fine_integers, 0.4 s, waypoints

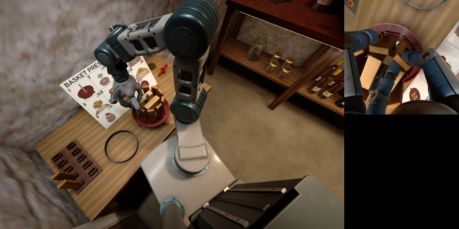R 396 93 172, -14 -1 -99, 99 1 -14, 134, tips 0 -62 157, 13 0 160, 0 92 157, -13 0 160. Base. Camera -5 129 739, 40 -25 -88, -52 -85 0
39589,9302,17197,-21412,-21697,1585,13437,0,-6183,15730,1326,0,16011,0,9155,15739,-1276,0,16031,0,0,0

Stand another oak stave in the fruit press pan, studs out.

39592,9303,17221,-21412,-21698,1581,13536,0,-5983,15730,2297,0,15980,0,9454,15639,-1858,0,15907,0,0,-1
